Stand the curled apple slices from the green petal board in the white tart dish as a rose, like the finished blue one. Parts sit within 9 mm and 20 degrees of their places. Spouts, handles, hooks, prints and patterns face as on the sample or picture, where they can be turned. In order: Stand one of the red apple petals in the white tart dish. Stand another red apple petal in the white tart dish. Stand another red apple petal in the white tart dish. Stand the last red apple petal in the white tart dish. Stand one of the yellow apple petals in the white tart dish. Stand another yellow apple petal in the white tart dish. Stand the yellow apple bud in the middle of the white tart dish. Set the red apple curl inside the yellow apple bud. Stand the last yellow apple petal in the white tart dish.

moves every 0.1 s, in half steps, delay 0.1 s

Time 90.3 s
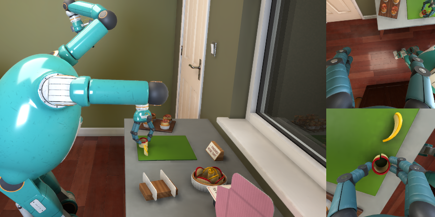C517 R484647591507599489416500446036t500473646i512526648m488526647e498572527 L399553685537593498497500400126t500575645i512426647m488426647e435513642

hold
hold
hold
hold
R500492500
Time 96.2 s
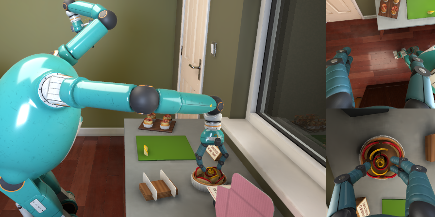C517 R553638514503599487401501483044t500469645i512530647m488530647e491565480 L399553685537593498497500400126t500575645i512426647m488426647e435513642

hold
R500492502
R495484503
R483476513
R470476526502502500500
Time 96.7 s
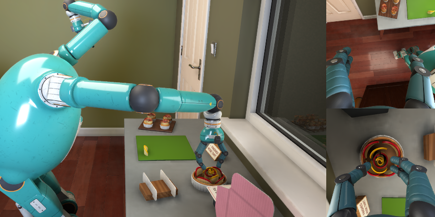C517 R552636514503599487401501483043t500469646i512530647m488530647e490564480 L399553685537593498497500400126t500575645i512426647m488426647e435513642

R451486544504502499500
R434498559504502499500e492488488
R424506567504504499500e493486492
R421508570506504499500
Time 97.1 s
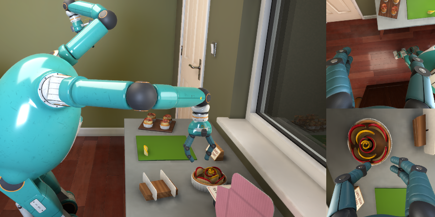C517 R540634525504599489401502485043t500469646i512530647m488530647e488562477 L399553685537593499497500400126t500575645i512426647m488426647e435513642

R418510572506504501500
R418510572506504501500
R418508572
R418508572504502499500
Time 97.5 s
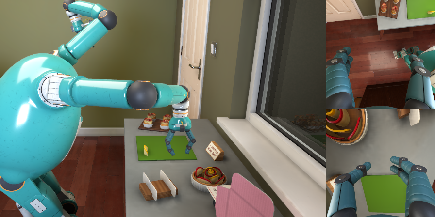C517 R522636541504600493401503488043t500469646i512530647m488530647e489561478 L399553685537593498497500400126t500575645i512426647m488426647e435513642

R418508572506504499500e515500532
R418508572506504499500
R419508570506504501500
R419508570506504501500
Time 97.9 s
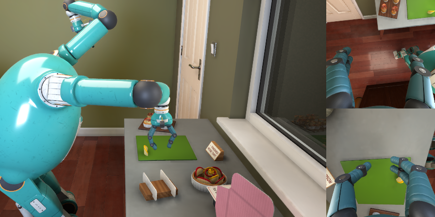C517 R504637557505600496401505490043t500469646i512530647m488530647e492562485 L399553685537593499497500400126t500575645i512426647m488426647e435513642

R428508564506502499500
R439506554504502499500
R457504538
R474502523502502500500
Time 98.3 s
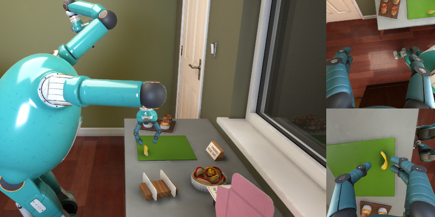C517 R489639570506600499400506493043t500469646i512530647m488530647e496565496 L399553685537593499497500400126t500575645i512426647m488426647e435513642

R488502510
hold
R500500500
hold
Rt500505500i500495500m500495500
R502508500500500502500t500513500i500487500m500488500e500496498
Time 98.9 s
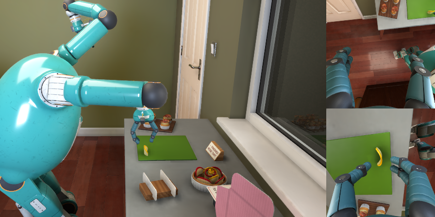C517 R486639572505600500400505493043t500469646i512530647m488530647e497566499 L399553685537593498497500400126t500575645i512426647m488426647e435513642

R502514500m500488500
R500518500
R498520500t500504499i500496499m500496499
R500518500t500503500i500496500m500496500
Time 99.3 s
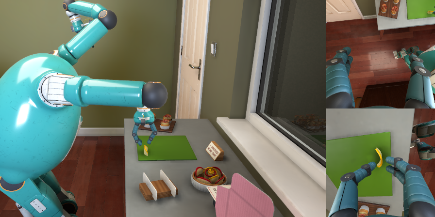C517 R486642572505600500400505493020t500481646i512518647m488519647e497567500 L399553685537593498497500400126t500575645i512426647m488426647e435513642

R500518498t500503499i500497499m500498499
R500514498t500505498i500495498m500496499
R500508500t500501500i500498500m500499500
Rt500503499i500497499m500497499
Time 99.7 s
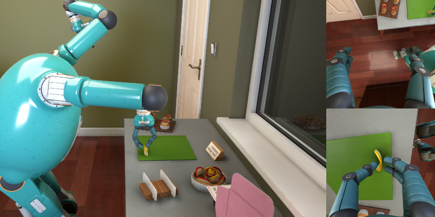C517 R486645571505600500400504493013t500485645i512515646m488515646e497569500 L399553685537593498497500400126t500575645i512426647m488426647e435513642

Rt500499501i500501501m500501501
Rt500503499i500498499m500497499
Rt500498501i500501501m500500501
Rt500502501i500497501m500497501
Rt500503501i500497501m500497501
Ri500495500m500495500
